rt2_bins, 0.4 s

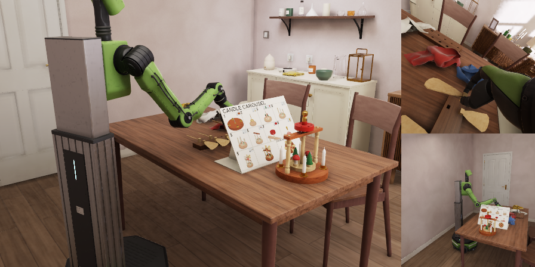R 633 -246 106, -1 8 -100, 92 -38 -4, 54, tips 20 37 125, 22 60 125, 4 153 102, -18 144 98. Base. Camera -1091 -1284 672, 78 55 -30, 57 -82 -2

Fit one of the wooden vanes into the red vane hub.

0 138 86 180 127 128 96 149 128 128 128 128 128 128 128 128 128 128 128 128 128 128 128
